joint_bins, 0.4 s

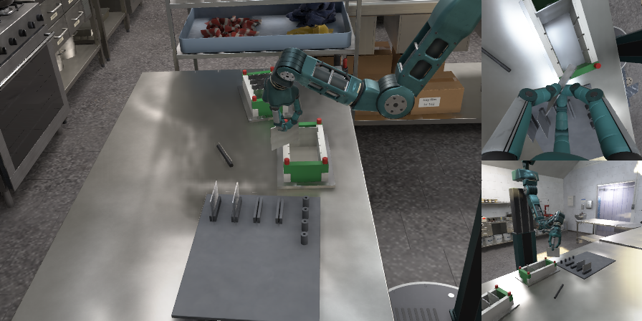R joints 3 21 96 -37 -91 -144, 507 -113 194, -10 -15 -98, -62 78 -6, 0, tips 0 -10 153, 6 4 150, -6 3 151. Torso joints 830. Base. Camera 490 1200 953, 9 -83 -55, -100 -7 -6

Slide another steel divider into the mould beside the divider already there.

154 132 117 116 114 154 0 128 128 128 128 128 128 128 128 128 128 128 128 128
